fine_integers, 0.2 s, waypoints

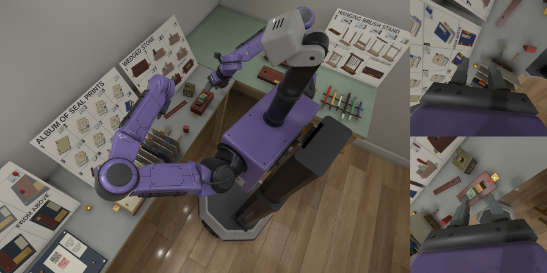R 406 -115 137, 36 9 -93, -23 -96 -18, 44. L 455 197 185, 33 7 -94, -83 -46 -33, 44. Base. Camera -43 462 949, 31 -39 -87, -72 -69 5
40585,-11464,13722,-29348,3909,-5265,4402,45486,19660,18528,-24704,14834,-3647,4401,0,0,0

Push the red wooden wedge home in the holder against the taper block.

38651,-3637,12722,-26906,9441,-3633,4402,45656,26729,18528,-24578,14015,-4242,4401,-2,3,-5
